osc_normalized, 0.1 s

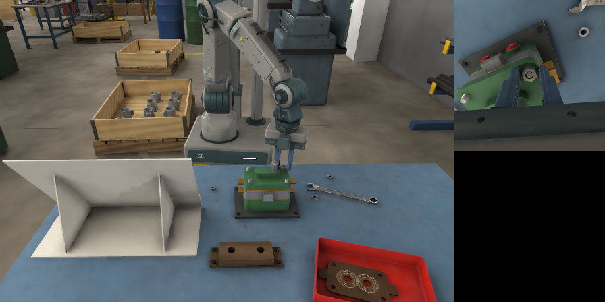R 431 242 120, 0 0 -100, 23 97 0, 24. Base. Camera 1234 164 635, -86 -10 -51, -11 99 -1

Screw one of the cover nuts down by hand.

[0.000, 0.000, 0.000, 0.000, -0.001, 0.036, 0.94, 0.000, 0.000, 0.000]
